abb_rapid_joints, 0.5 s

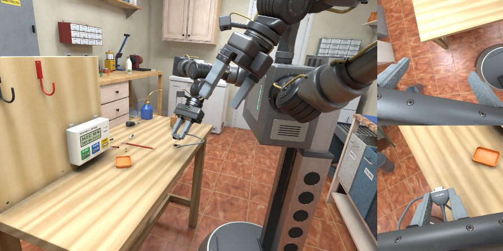R joints 93 4 -87 125 -71 -31 -31, 421 97 928, 35 54 -76, 84 -54 0, 31. L joints 29 128 15 141 -68 36 -71, 307 424 1150, 43 1 -90, -61 -73 -30, 110. Torso joints 646. Base. Camera 357 888 1242, 3 -94 -33, -100 -6 8
T_ROB_R: MoveAbsJ [93.4,3.9,-87.0,124.7,-71.4,-31.1,-30.9], vmax, fine, tool0;
T_ROB_R: g_MoveTo 30.8;
T_ROB_L: MoveAbsJ [29.1,128.3,14.6,141.2,-67.7,36.0,-70.6], vmax, fine, tool0;
T_ROB_L: g_MoveTo 110.0;
Set_torso [645.9];
Set_base [0.0,0.0,0.0];

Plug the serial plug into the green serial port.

T_ROB_R: MoveAbsJ [93.3,4.0,-87.0,124.7,-71.4,-31.1,-31.1], vmax, fine, tool0;
T_ROB_R: g_MoveTo 0.0;
T_ROB_L: MoveAbsJ [28.9,128.4,14.7,141.2,-67.5,35.9,-70.5], vmax, fine, tool0;
Set_base [15.9,2.1,15.6];
